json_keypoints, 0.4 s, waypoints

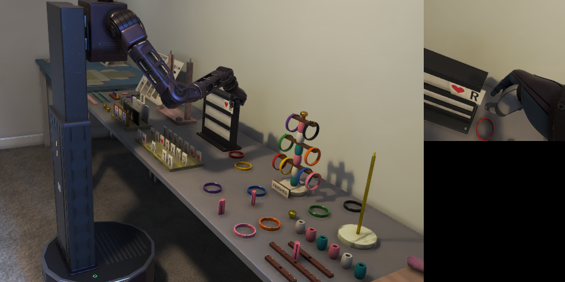R 573 -187 216, 7 36 -93, 99 -13 2, 8, tips 12 25 105, 13 54 106, 6 37 59, -9 33 53, -18 33 47. Base. Camera -499 -1739 738, 49 80 -35, 86 -51 6
{"arm": {"points": [564.8, -231.0, 327.9, 559.5, -185.6, 216.1, 587.2, -189.3, 216.7], "thumb": [12.3, 25.0, 104.8], "index": [12.8, 54.1, 105.6], "middle": [5.5, 37.0, 59.3], "ring": [-8.5, 33.0, 52.8], "little": [-18.2, 33.4, 46.8]}, "base": [0.0, 0.0, 0.000]}

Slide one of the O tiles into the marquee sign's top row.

{"arm": {"points": [480.7, -231.6, 306.6, 475.7, -186.7, 194.7, 502.1, -190.1, 195.3], "thumb": [12.3, 25.3, 104.8], "index": [13.0, 53.7, 105.5], "middle": [5.5, 36.6, 61.7], "ring": [-8.5, 33.8, 55.3], "little": [-18.1, 33.1, 48.3]}}
